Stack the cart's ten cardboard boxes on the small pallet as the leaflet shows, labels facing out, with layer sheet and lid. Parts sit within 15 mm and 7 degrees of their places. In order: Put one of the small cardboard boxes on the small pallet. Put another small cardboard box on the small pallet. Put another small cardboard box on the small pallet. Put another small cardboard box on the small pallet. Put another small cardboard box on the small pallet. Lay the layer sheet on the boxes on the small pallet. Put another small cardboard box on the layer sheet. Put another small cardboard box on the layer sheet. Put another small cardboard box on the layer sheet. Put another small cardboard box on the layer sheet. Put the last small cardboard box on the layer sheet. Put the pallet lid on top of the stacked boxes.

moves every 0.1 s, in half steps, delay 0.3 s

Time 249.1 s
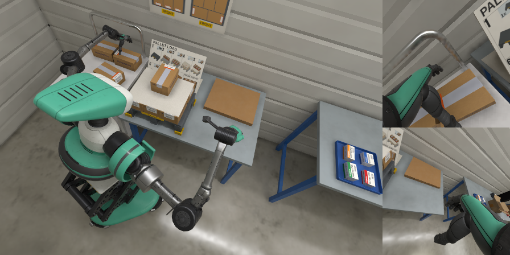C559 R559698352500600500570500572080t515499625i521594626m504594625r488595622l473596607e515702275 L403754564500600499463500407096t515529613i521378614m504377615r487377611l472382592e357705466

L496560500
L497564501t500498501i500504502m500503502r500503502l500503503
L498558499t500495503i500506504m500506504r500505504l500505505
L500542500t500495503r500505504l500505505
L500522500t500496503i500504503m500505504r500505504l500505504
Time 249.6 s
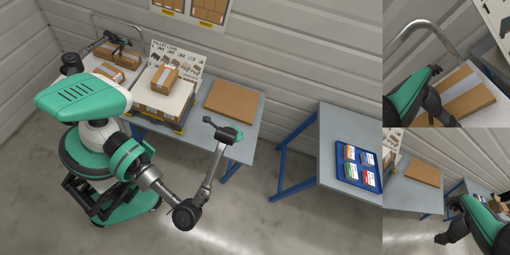C559 R559698352500600500570500572080t515499625i521594626m504594625r488595622l473596607e515702275 L403764564500600501463501407096t515529613i521378614m504377615r487377611l472382592e356707466

Li500505503m500505503r500506504l500505504
Lt500498501i500505503m500505503r500506504l500507505
Lt500497501i499500500m500506503r500507503l500507505
Lt500496502i500499500m500505503r500507503
Lt500496502m501500500r500501500
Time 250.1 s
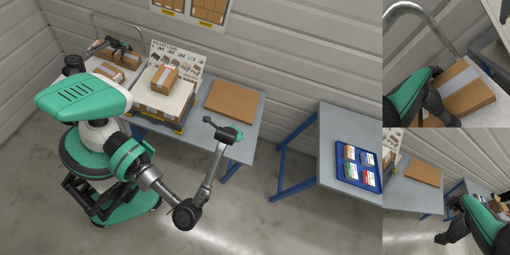C559 R559698352500600500570500572080t515499625i521594626m504594625r488595622l473596607e515702275 L403772564500600501463501407096t515522617i521386619m504386621r488386618l472392600e357711466

Li500504502m500502500r500501500l500498499
Lt500486504i500510504m500505501r500503501
Lt500477505i500515504m500510501r500505502
Lt500476505i500515505r500506502
Lm500510501r500507502
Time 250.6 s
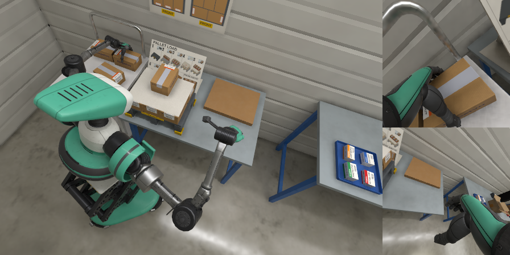C559 R559698352500600500570500572080t515499625i521594626m504594625r488595622l473596607e515702275 L402772564500600501463501407096t515518620i521386620m504388623r488388619l472396602e357711466

L500498500m500510502
L500482500
L500462500t500479504i499514504
L502440501
L501430498
L501440498t497480503i500514504
L501458498
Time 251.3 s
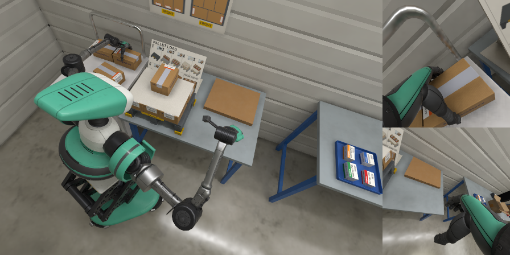C559 R559698353500600500570500572080t515499625i521594626m504594625r488595622l473596607e515702275 L402768564500600500463500407096t516515621i521388620m504389623r487389619l472396602e356710466

L500478500
L498490499t495481503i500515505m501512502r501507502
hold
hold
hold
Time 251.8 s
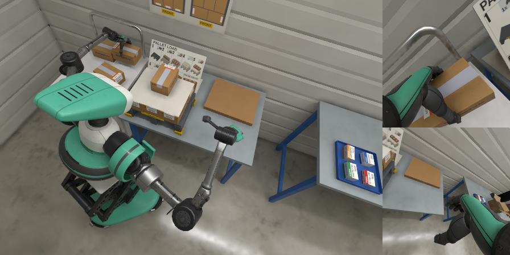C559 R559698352500600500570500572080t515499625i521594626m504594625r488595622l473596607e515702275 L402757564500600501463501407096t517514621i521387620m504389623r487389619l472396602e355706466

hold
L498494499
Lt495482503i500515505r501508502
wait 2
L507474492
L516450484500502500500
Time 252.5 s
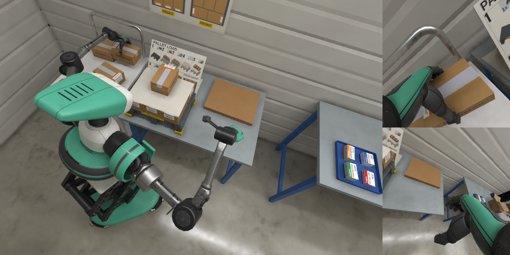C559 R559698352500600500570500572080t515499625i521594626m504594625r488595622l473596607e515702275 L402757564500600501463501407096t515515621i521387620m504389623r488389619l472396602e355706466

L525426477e490472497
L531414472500504500500
L532402470500504500500t498482503
L533400468500504500500
L535398467500506500500
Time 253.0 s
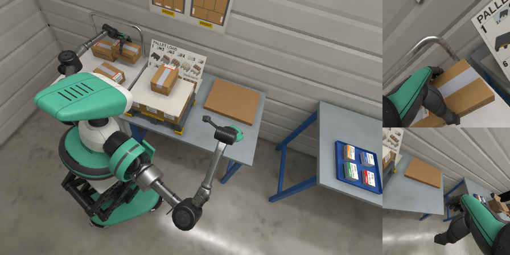C559 R559698352500600500570500572080t515499625i521594626m504594625r488595622l473596607e515702275 L405749562500600501462501407096t514516621i522388621m504389623r488389619l472396602e354703465

L538400467500506500500
L543404463498508499500
L550410455498512499500e521466503
L559426447499520502500e517470498
L569442438500526500500e516480500
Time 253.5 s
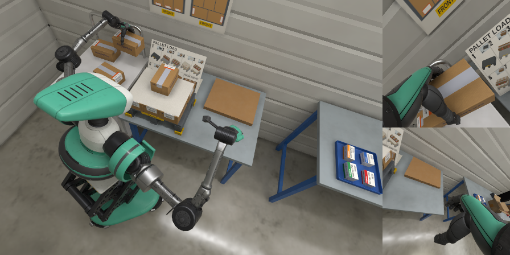C559 R559698352500600500570500572080t515499625i521594626m504594625r488595622l473596607e515702275 L414724554500600501458501409096t515515621i522388621m504389623r488389619l472396602e354696465

L575460435500530500500t498484503m500512502r500508503e516488500
L578474430500532500500e520492505
L579486428500534500500e522496506
L581490429500536500500r500510503e525498505
L581486429500536500500e530494504
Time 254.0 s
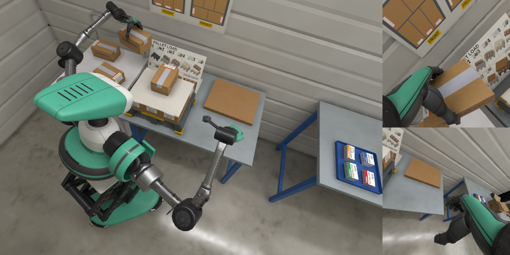C559 R559698352500600500570500572080t515499625i521594626m504594625r488595622l473596607e515702275 L431706539500600501442501419096t515516621i521388620m504389623r488389619l472396602e359690466

L580488426500536500500e536492505
L580486426498536499500
L579490428498536499500
L581488429500536500500
L581488429500534500500
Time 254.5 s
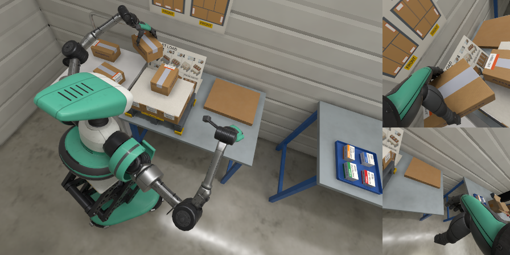C559 R559698352500600500570500572080t515499625i521594626m504594625r488595622l473596607e515702275 L453704521500600501419500442096t516516621i521388621m504390623r487390620l472396602e366689467

L579488428500534500500t496484503i500514504r501510503e558490497
L579488428500536500500e558488492
L579488428499536497500e565492492
L582490427498536499500e571496486
L581488429500534500500e577490480
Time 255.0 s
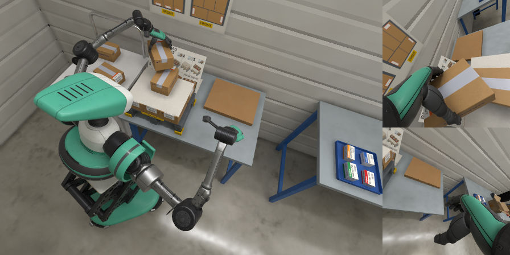C559 R559698352500600500570500572080t515499625i521594626m504594625r488595622l473596607e515702275 L475702502499600500404499471096t516516621i521388621m504390623r487390620l472396602e380688467

L579488428500534500500e576488473
L578490425501536498500e581488469
L577494427501536498500e583490461
L570502436500532500500e581494457
L558506448500528500500t495483503r501511503e565496457
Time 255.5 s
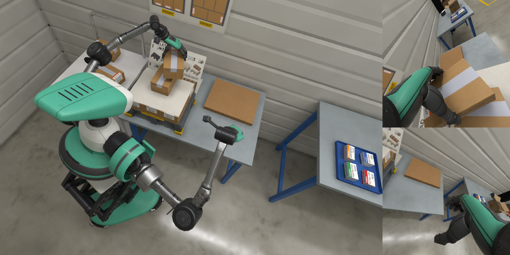C559 R559698352500600500570500572080t515499625i521594626m504594625r488595622l473596607e515702275 L496700483499600500400499504096t516516621i521389621m504390623r488390620l472396602e400685463

L538520467501522498500e544506472
L520522482501516498500e520512486
L504514493e505506499
hold
hold
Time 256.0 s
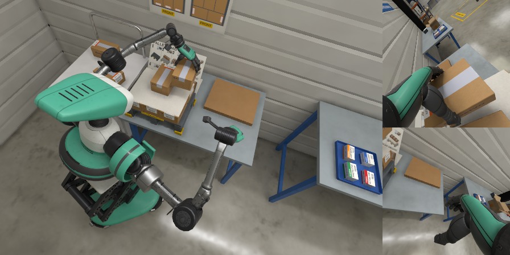C559 R559698352500600500570500572080t515499625i521594626m504594625r488595622l473596607e515702275 L514703468499600500405499532096t515516621i521389621m504390623r488390620l472396602e418685453

hold
L503518502498500499500
L507544504
L505568503497500501500
L502578501
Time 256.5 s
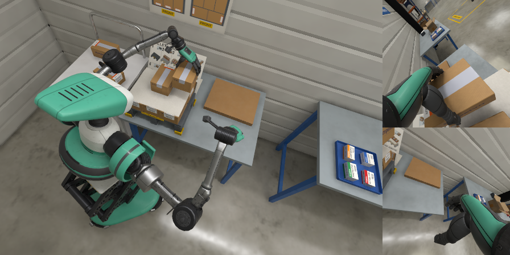C559 R559698352500600500570500572080t515499625i521594626m504594625r488595622l473596607e515702275 L514705467500600500406500535096t515516621i521389621m504390623r488390620l472396602e419685453

L498578499
L498568499e483532513
L498550499
L498536499t496487502i501510503m500508501r501508502
L498518499t499496501i500503501m500503500r500503501
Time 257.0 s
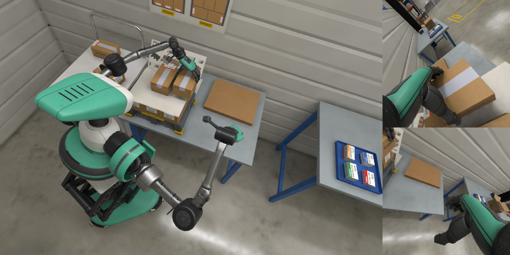C559 R559698352500600500570500572080t515499625i521594626m504594625r488595622l473596607e515702275 L516723468500600499406500535096t515517621i521389621m504390623r488390620l472396602e417696456

Lt500501500i500499500m500499500r500499500
Lt500502499i500499499m500499499r500499500l500499499
Lt500501499i500499499m500499499r500499499l500498498
Lt500501499i500499499m500498499r500499498
Lt499504497i500495496m500494495r500493495l500493495
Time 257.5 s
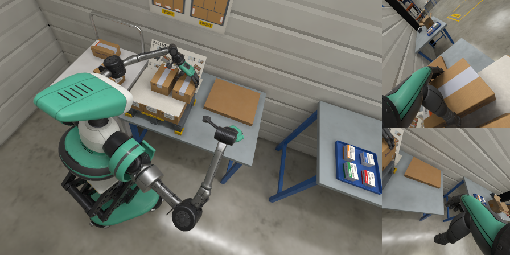C559 R559698352500600500570500572080t515499625i521594626m504594625r488595622l473596607e515702275 L515732468500600499406500535096t515519620i521386620m504388623r488388620l472396602e415700458

Lt501506496i500494496r500492494l499488492
Lt497504497i500496497m500496497r500495496
L500500500t500501499i500500501r500499499
L500500500502500501500i500502502l500496497
L500496496503500506500
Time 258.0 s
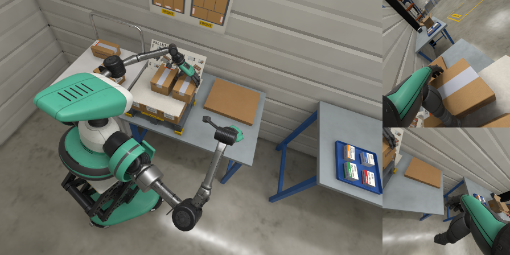C559 R559698352500600500570500572080t515499625i521594626m504594625r488595622l473596607e515702275 L515732468500600499406500535096t516524616i521381615m504382618r488381614l472390598e415700458

L501490491505500515500
L501488487510498522500
L499488486513498526500
L494488490510500522500
L489490496507500516500
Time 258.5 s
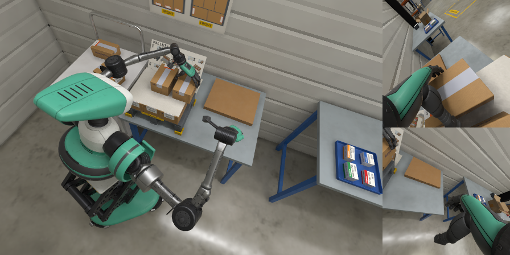C559 R559698352500600500570500572080t515499625i521594626m504594625r488595622l473596607e515702275 L515731467492600501407492535096t515524616i521382617m504381618r488381614l472385594e418698456

L479496504504500509500
L471498511
L467498513m500501501
L471498511m500502501
L483498506i499502501
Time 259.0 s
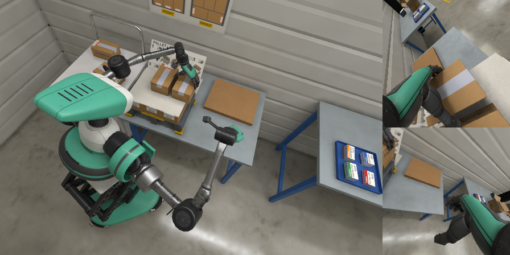C559 R559698352500600500570500572080t515499625i521594626m504594625r488595622l473596607e515702275 L512729466477597508409476534096t515524616i521381616m504380617r488381614l472385594e423692451

hold
L498500499
Li500503501
hold
L499496502
